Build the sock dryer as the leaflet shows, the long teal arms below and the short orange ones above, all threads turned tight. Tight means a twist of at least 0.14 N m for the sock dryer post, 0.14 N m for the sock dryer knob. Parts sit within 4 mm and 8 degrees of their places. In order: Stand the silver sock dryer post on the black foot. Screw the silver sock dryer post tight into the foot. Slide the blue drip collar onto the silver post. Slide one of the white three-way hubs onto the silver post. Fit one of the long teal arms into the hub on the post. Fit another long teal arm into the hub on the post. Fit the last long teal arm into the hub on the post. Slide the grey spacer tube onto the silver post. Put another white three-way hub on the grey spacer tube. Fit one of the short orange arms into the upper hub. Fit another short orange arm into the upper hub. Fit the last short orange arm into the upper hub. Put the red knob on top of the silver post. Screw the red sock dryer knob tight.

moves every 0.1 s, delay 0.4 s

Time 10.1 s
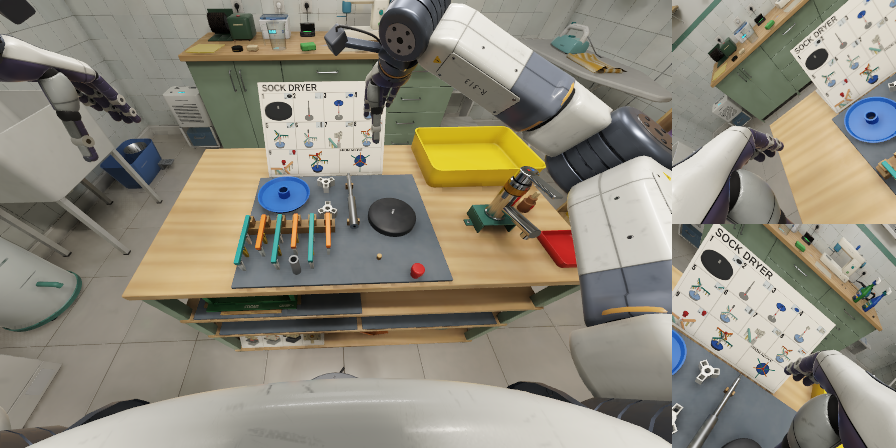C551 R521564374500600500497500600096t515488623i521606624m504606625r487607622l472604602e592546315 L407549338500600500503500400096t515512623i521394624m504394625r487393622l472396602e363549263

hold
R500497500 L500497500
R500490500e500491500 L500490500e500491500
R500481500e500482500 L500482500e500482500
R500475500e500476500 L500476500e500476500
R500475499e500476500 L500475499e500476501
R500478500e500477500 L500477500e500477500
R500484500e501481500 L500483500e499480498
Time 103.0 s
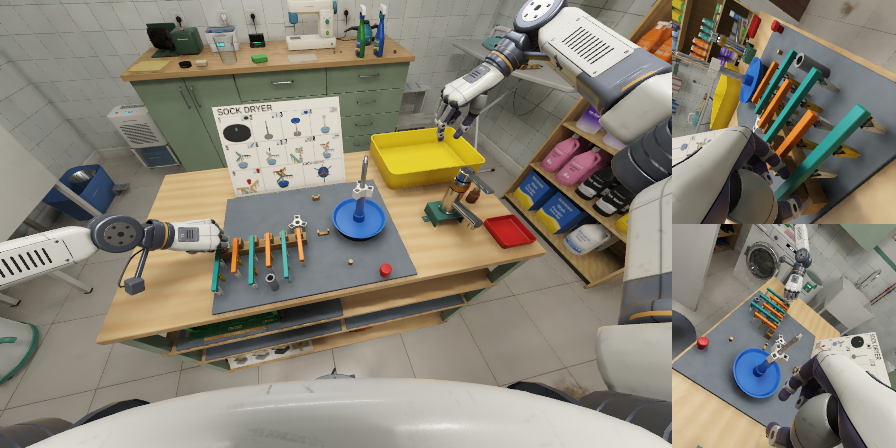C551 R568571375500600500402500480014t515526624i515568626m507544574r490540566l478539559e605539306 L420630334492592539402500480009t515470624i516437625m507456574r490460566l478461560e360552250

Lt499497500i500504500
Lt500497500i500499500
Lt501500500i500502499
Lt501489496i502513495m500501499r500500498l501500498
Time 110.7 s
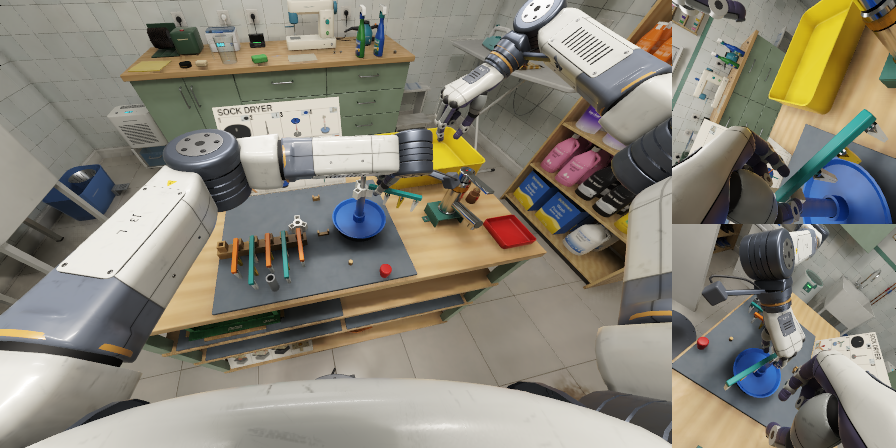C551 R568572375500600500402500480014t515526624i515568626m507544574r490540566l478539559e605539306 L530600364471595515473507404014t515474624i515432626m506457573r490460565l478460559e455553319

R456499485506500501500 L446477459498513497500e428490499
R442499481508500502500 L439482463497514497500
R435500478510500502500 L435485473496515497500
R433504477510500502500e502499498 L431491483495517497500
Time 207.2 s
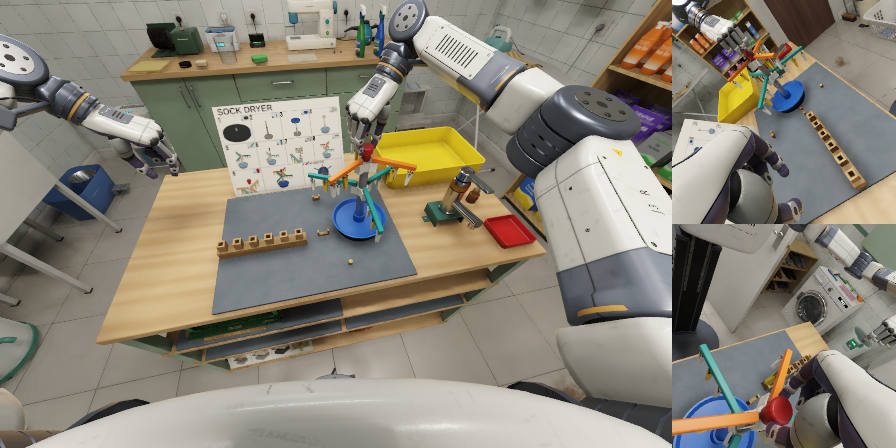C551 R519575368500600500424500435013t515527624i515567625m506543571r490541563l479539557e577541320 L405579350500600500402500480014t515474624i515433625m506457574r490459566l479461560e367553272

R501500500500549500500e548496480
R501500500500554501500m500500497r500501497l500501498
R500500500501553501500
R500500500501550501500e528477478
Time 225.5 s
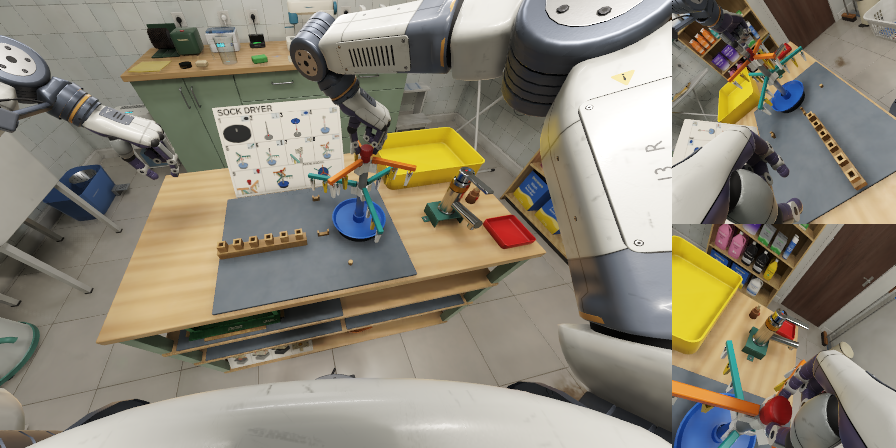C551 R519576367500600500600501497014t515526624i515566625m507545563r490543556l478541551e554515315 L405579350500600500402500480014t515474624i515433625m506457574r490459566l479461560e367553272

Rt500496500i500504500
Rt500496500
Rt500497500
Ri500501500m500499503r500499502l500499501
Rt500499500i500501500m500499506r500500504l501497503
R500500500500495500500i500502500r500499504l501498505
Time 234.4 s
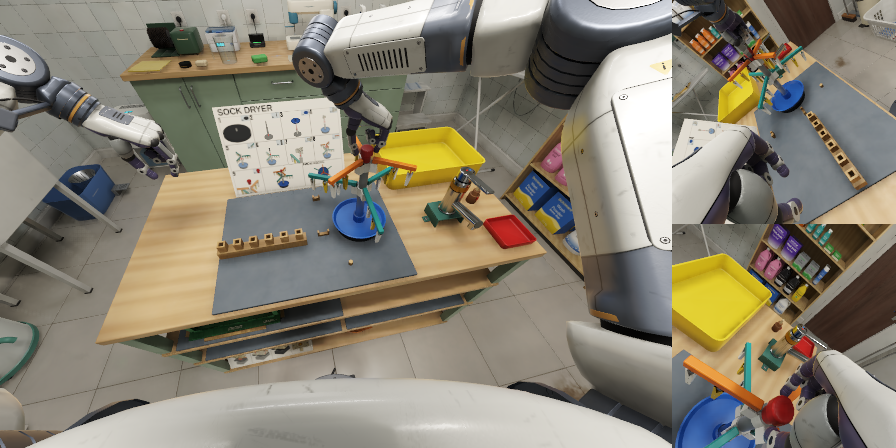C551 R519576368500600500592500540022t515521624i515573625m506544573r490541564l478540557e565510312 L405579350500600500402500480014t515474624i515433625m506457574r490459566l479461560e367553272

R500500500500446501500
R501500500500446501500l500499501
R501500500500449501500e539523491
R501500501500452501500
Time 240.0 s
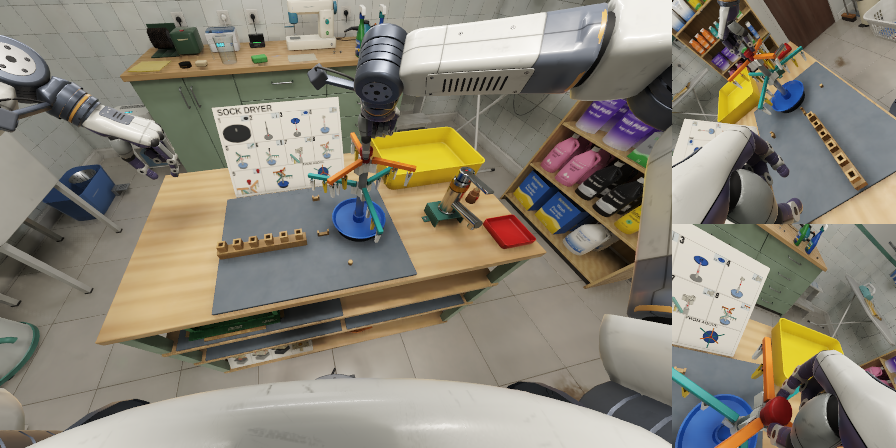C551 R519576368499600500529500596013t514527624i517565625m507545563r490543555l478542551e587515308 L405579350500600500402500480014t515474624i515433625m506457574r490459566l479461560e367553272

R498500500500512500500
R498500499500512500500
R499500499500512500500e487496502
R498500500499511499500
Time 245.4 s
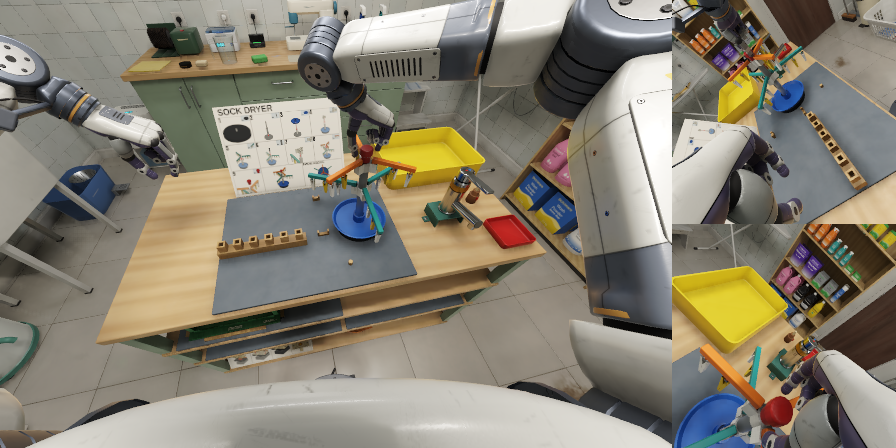C551 R519576368500600500592500539028t515517624i515577625m507544573r490540564l479539558e565515314 L405579350500600500402500480014t515474624i515433625m506457574r490459566l479461560e367553272

R500490500
R501481500500499500500
R503473499500495500500
R506470497500490500500
R511475495500480500500e526485487
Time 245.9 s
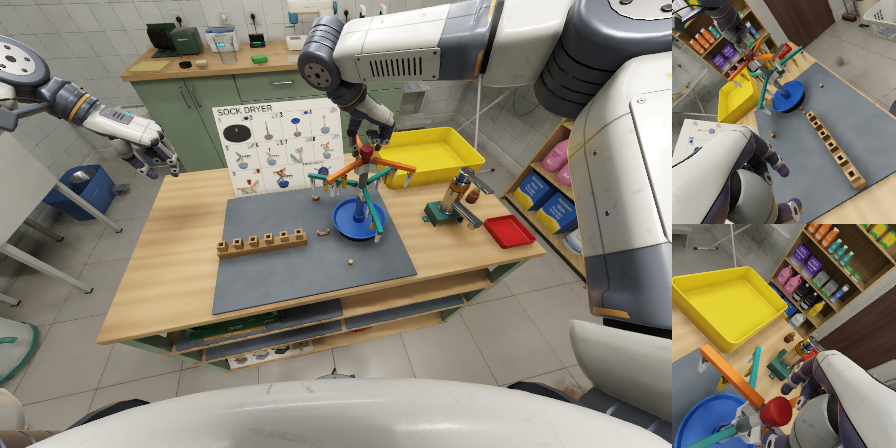C551 R519575368500600500592500539028t515517624i515576625m507544574r490540566l479539559e565515314 L405579350500600500402500480014t515474624i515433625m506457574r490459566l479461560e367553272

R516483494500472500500e538488484
R520487493500468500500e546493483
R520488493500467500500e548498482
R520488493500466500500e549503480
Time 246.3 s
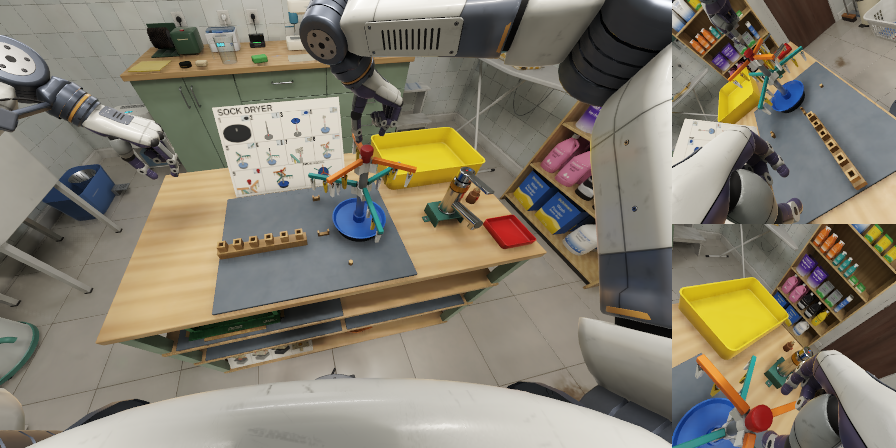C551 R521564367500600500585500553028t515517624i515576625m507544574r490540566l479539559e571509310 L405579350500600500402500480014t515474624i515433625m506457574r490459566l479461560e367553272

R519489493500466500500e548508479
R519488493500466500500e546512479
R519488493500466500500e543514478
R519489493500467500500e539516479
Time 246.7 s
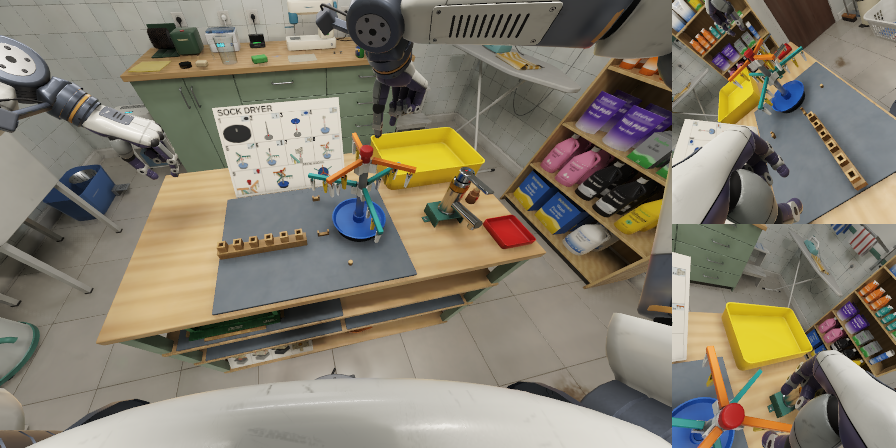C551 R529559364500600500552500585028t515517624i515576625m507544574r490540566l479539559e590508303 L405579350500600500402500480014t515474624i515433625m506457574r490459566l479461560e367553272

R517490494500470500500e532516482
R514492495500477500500
R509495497500484500500
R504498499499491500500
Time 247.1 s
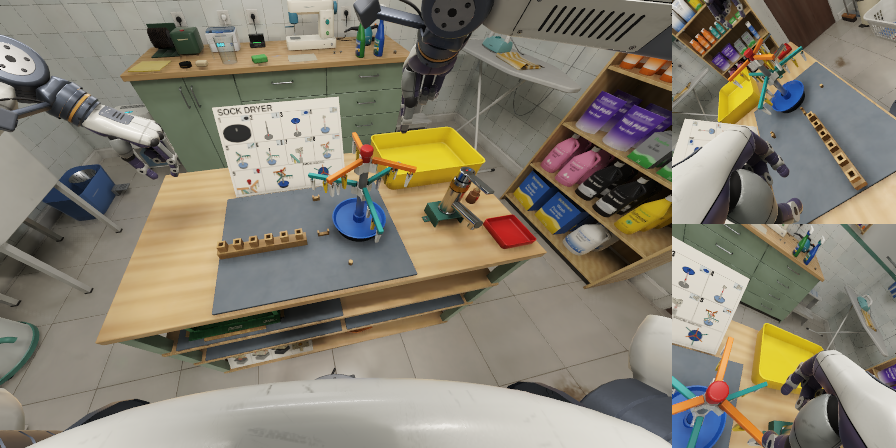C551 R537554361500600500507500600028t515517624i515576625m507544574r490540566l479539559e607513294 L405579350500600500402500480014t515474624i515433625m506457574r490459566l479461560e367553272

hold
R500500500
hold
hold
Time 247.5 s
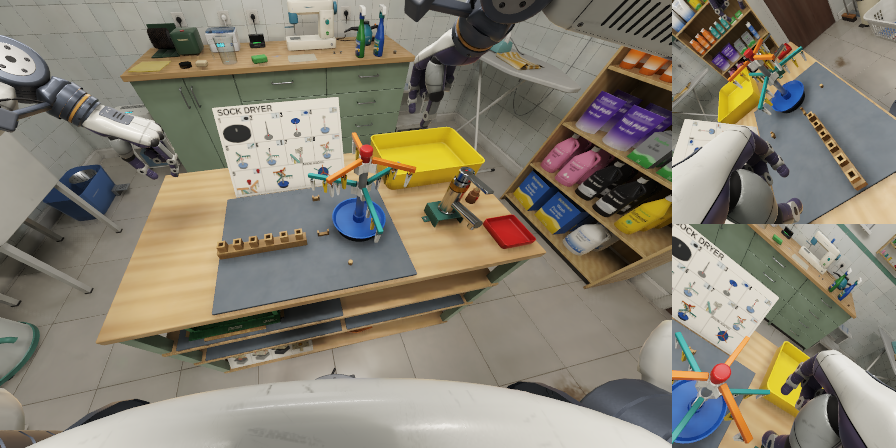C551 R541552359500600500481500598028t515517624i515576625m507544574r490540566l479539559e614518290 L405579350500600500402500480014t515474624i515433625m506457574r490459566l479461560e367553272

hold
hold
hold
hold
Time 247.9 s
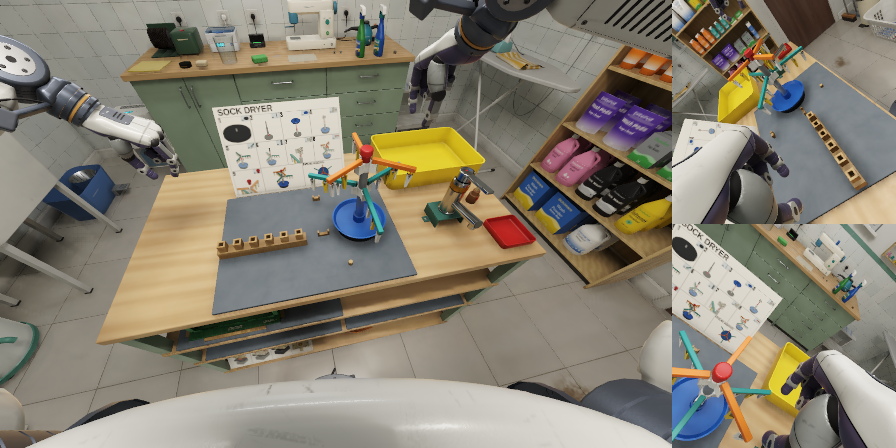C551 R541552359500600500481500598028t515517624i515576625m507544574r490540566l479539559e614518290 L405579350500600500402500480014t515474624i515433625m506457574r490459566l479461560e367553272

hold
hold
hold
hold
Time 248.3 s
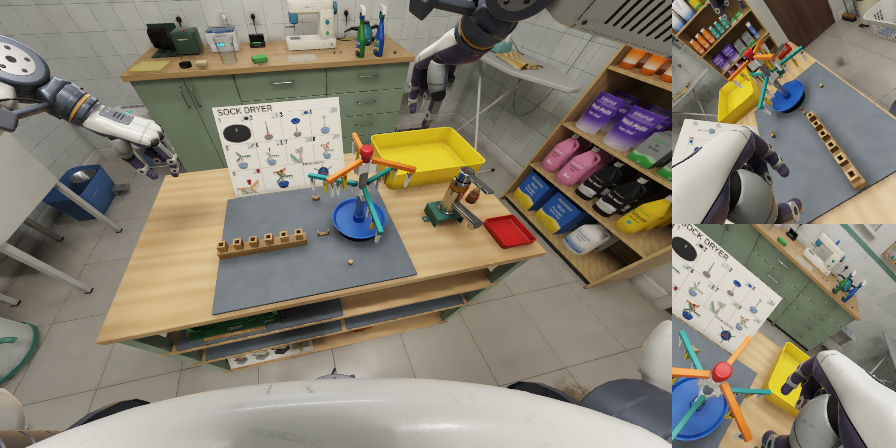C551 R541552359500600500481501598028t515517624i515576625m507544574r490540566l479539559e614518290 L405579350500600500402500480014t515474624i515433625m506457574r490459566l479461560e367553272

done
